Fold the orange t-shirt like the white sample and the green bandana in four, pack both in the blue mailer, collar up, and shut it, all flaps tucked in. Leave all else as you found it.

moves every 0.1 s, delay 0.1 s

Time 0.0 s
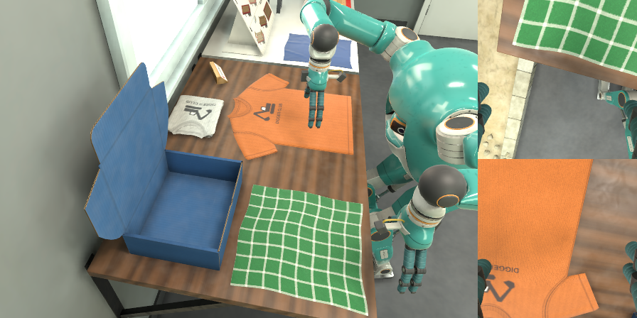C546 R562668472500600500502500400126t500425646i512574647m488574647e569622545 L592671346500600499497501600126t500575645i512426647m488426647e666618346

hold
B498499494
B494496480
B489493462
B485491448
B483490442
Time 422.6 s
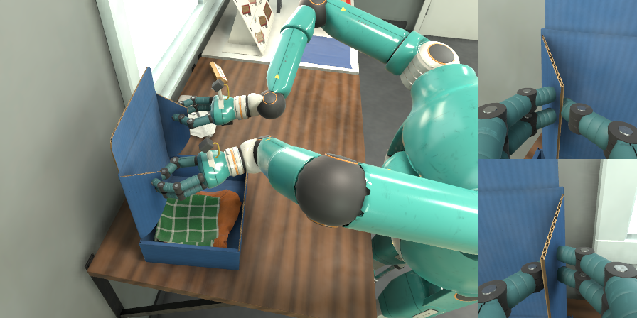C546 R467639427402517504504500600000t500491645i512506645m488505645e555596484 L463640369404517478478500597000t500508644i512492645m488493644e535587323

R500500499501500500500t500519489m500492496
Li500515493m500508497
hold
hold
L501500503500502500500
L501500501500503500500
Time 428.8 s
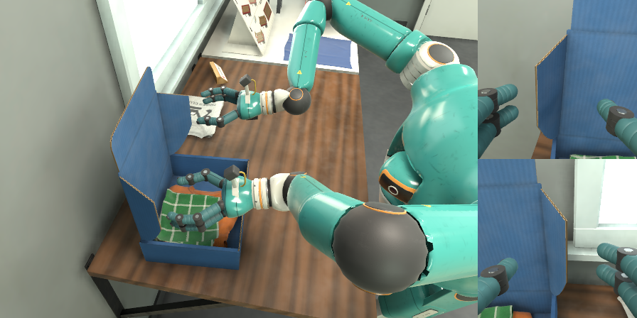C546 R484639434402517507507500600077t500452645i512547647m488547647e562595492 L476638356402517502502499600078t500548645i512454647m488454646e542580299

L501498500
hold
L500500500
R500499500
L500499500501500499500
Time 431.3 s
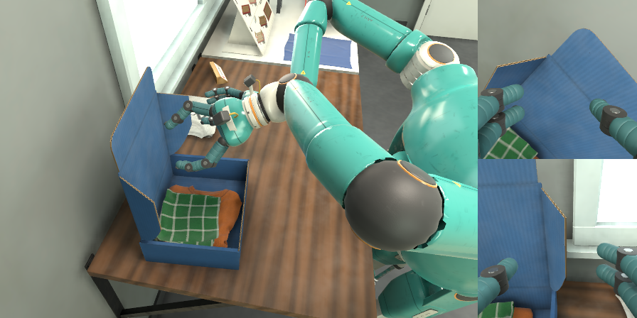C546 R486639433402517507507500600077t500452645i512547647m488547647e562595492 L476613372411545493464441572063t500540645i512460647m488460647e544572306

L497487512511495496500t500501500
L497487513511495496500
L496487514512495496500t500499500i500501500m500501500
L496487516512495496500
L495488516511494495500e500496516
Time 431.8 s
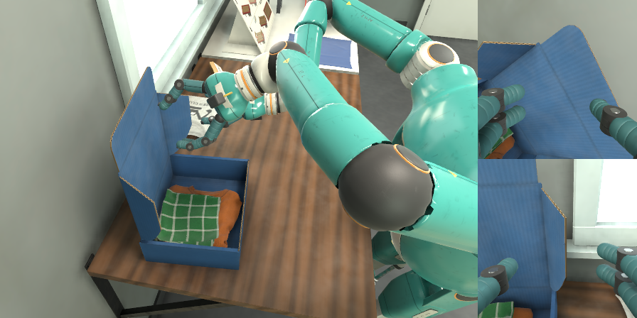C546 R486639434402517507507500600077t500452645i512547647m488547647e562595492 L474607379416554494452431554063t500541645i512461647m488461647e543571311

L494488516511494495500t500496500i500503500m500503500
L494488515512495496500t500499500i500501500m500501500
L494489515512495496500t500496500i500504500m500503500
L492491513511495496500t500499500i500501500m500501500
L491491513511495496500
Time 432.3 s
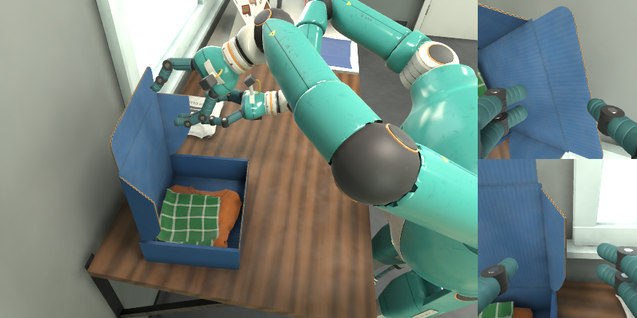C546 R486639433402517507507500600077t500452645i512547647m488547647e562595492 L471601388421562498441426533057t500538645i512463647m488463647e543570319

L491492512512494496500
L490494510512494496500
L488496508511495496500t500499500i500501500
L486498505509496497500t500496500i500503500m500503500
L485502504507497497500t500498500i500502500
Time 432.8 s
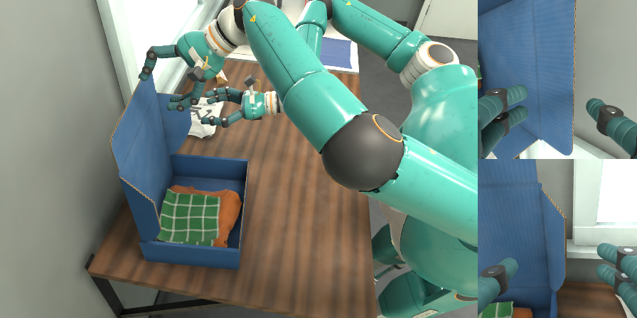C546 R486639434402517507508500600077t500452645i512547647m488547647e562595492 L465597393426567504433426511056t500537645i512464647m488463647e541572326

L483509503504498497500t500494499i500505499m500505499
L482515503t500499500i500501500m500502500
L483518502500500499500i500501500
L485515501500500499500
L489510500
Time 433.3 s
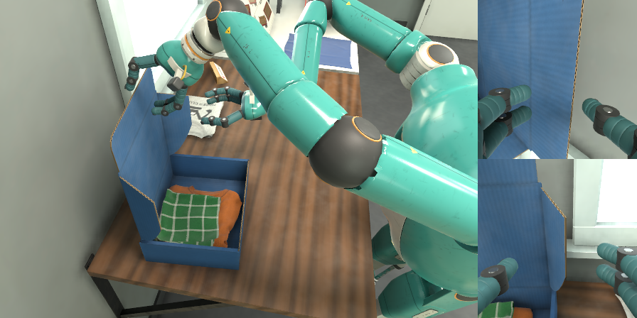C546 R486639434402517507507500600077t500452645i512547647m488547647e562595492 L456604395429570506430429505050t500533645i512467646m488467646e539578331

L494507500
L497503500
L499501500
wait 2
L500501500t500498500i500501500m500501500
L501503500t500494499i500505499m500505499
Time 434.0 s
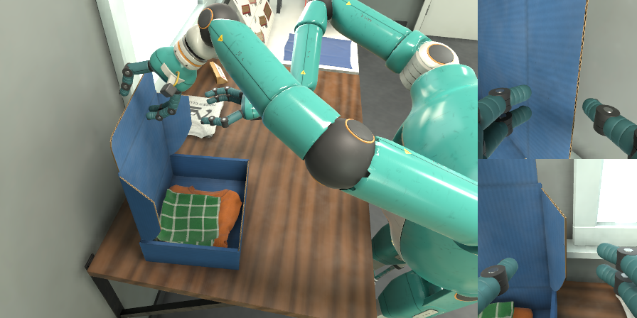C546 R486639434402517507507500600077t500452645i512547647m488547647e562595492 L454606395429570506430429505050t500534645i512467646m488467647e538580333

L501503500t500496500i500505500m500505500
L501503499i500502500m500502500
L501502499t500493499i500505500m500506500
L501501500t500496500i500504500m500504500
L502500501t500496500i500504500m500504500
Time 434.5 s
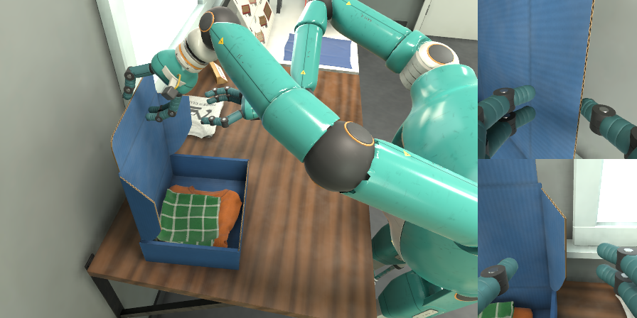C546 R486639434402517507507500600077t500452645i512547647m488547647e562595492 L454608394429570506430429505040t500528645i512471646m488471646e538581332

Lt500497501i500504501m500504501
L502499500t500496500i500504500m500504500
Lt500496500i500505500m500505500
L502500499t500495500i500505500m500505500
Li500505500m500505500
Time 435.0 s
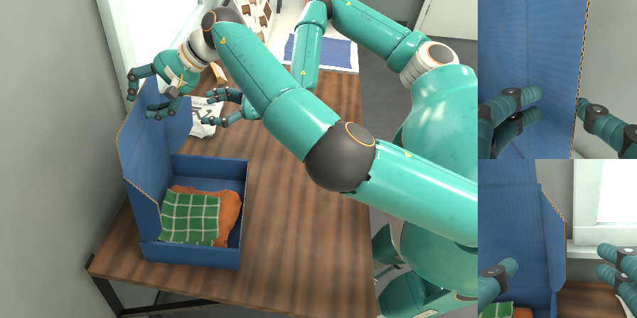C546 R486639434402517507507500600077t500452645i512547647m488547647e562595492 L455607395429570506430429505028t500522645i512478647m488478647e538580331

L501500500t500495500i500505500m500505500
L502500500t500495500i500505500m500505500
Lt500495500i500505500m500505500
Lt500495500i500505500m500505500
Lt500501500i500505500m500505500
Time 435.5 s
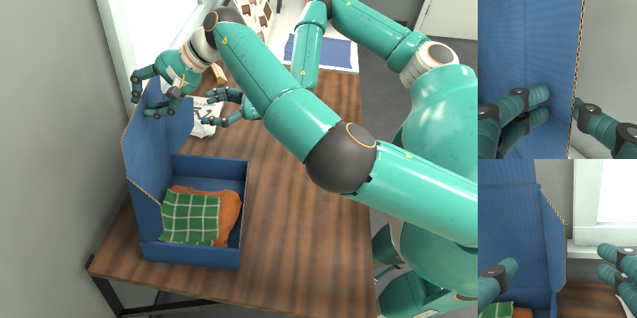C546 R486639434402517507507500600077t500452645i512547647m488547647e562595492 L456607394429570506430429505013t500515646i512485647m488486647e538580331

Lt500501500i500505500m500501500
Lt500496499i500502499m500502499
Lt500488496i500504498m500506498
Lt500483493i500509496m500511496
Lt500484493i500511495m500513495
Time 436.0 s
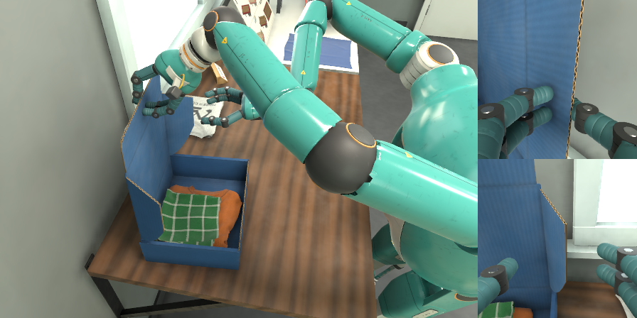C546 R486639434402517507507500600077t500452645i512547647m488547647e562595492 L456607394429571506430429505008t500513645i512488647m488488647e538580331

Li500513495m500514494
L499500500500500500500m500515494
Li500513495
Lm500514494
hold
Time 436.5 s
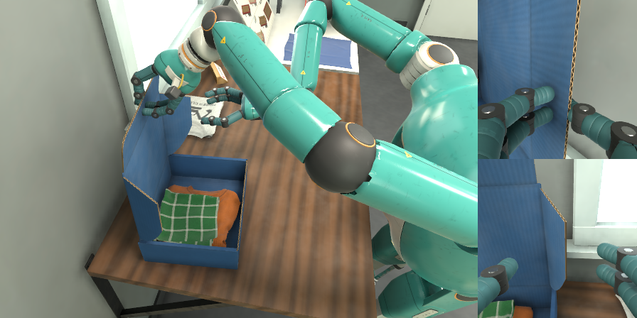C546 R486639434402517507507500600077t500452645i512547647m488547647e562595492 L456608394430571506429430505004t500510644i512489646m488489647e538580331

hold
hold
hold
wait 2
L502500500t500484492i500516493m500517492
L504501500t500482491i500517492m500518491
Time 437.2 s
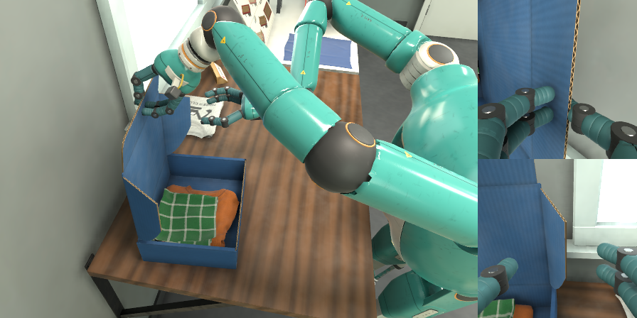C546 R486639434402517507507500600077t500452645i512547647m488547647e562595492 L456608394430571506429430505003t500510644i512489646m488489646e538580331

L507502499i500517492m500519491e501495494
L509503499t500482491
L509505499500499504500
L508507499500499507500
L506508499501500509500
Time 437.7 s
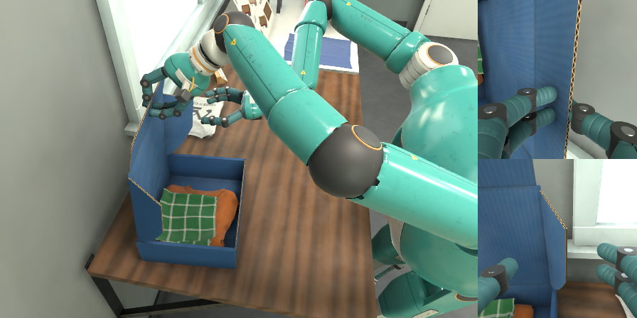C546 R486639434402517507507500600077t500452645i512547647m488547647e562595493 L460609394427569505432427505001t500510644i512491646m488491646e538579328

L504510499501500509500
L502511499501500509500
L501511499500500508500t500481490i500513494m500515493
L500511499500500508500
L499512500501500508500
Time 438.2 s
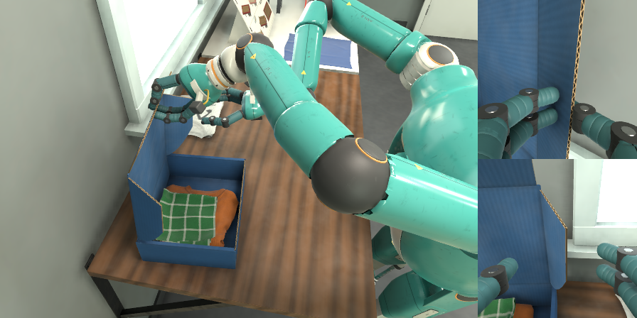C546 R486639434402517507507500600077t500452645i512547647m488547647e562595493 L463611394417556506444417504000t500511644i512494645m488493645e538579322

L499512500501500508500
L500512500500500508500t500479489i500510495m500512494
L500513499500500508500
L500513500501500508500
L500513500501499508500
